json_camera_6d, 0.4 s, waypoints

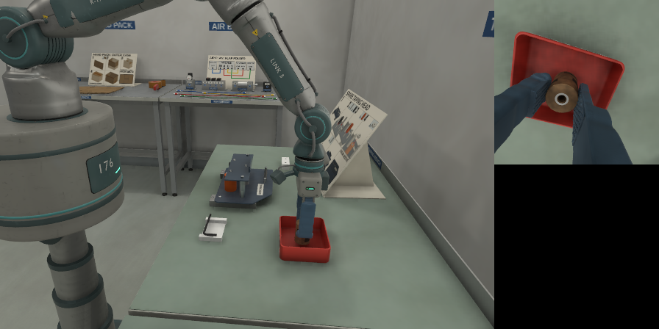R 134 143 780, -2 92 38, 8 -38 92, 34. Base. Camera 1324, 1 -92 -38
{"arm": {"position": [0.134, 0.143, 0.780], "rotation": [-0.996, -0.047, 0.070, 0.083, -0.381, 0.921], "gripper": 0.034}, "base": [0.000, 0.000, 0.000]}

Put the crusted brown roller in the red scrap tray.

{"arm": {"position": [0.134, 0.151, 0.783], "rotation": [-0.997, -0.036, 0.075, 0.083, -0.380, 0.921], "gripper": 0.046}, "base": [0.000, 0.000, 0.000]}
